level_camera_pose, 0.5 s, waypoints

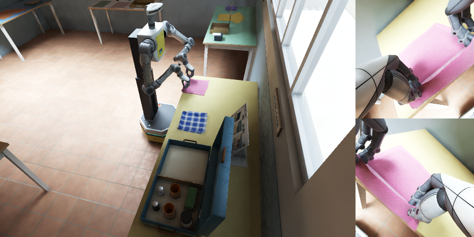R 15 1275 1725, -13 99 2, 99 13 -11, 3, tips 17 40 135, 25 60 135, 6 60 136, -11 54 131. L 63 1275 1897, -13 99 5, -91 -14 38, 3, tips 17 -41 134, 24 -59 135, 6 -62 135, -11 -54 132. Base. Camera 1326, -3 71 70, 100 5 0
R504819681487599502599513489003t500500500i500500500m500500500r500500500 L516819724487599505409486538003t500500500i500500500m500500500r500500500 B500500500

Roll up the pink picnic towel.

R512825679458590508589543483000t500502499m500499500r500501500 L524825722459590513414457528000t500497499i500502499m500501499r500499500 B500501500
